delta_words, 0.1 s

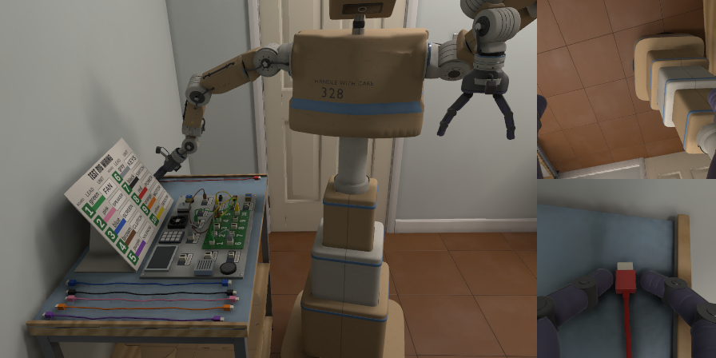R -520 758 1551, -77 64 -4, -5 0 100, 21, tips 0 -19 146, 0 19 146. L 466 356 913, 0 100 0, -96 0 27, 126, tips 0 75 146, 0 -74 147. Base. Camera 772, -2 45 89, 100 5 0

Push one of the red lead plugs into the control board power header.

R right 4 down 2 near 1 ccw 4 open 1t500500500i500500501 L right 0 B500500500
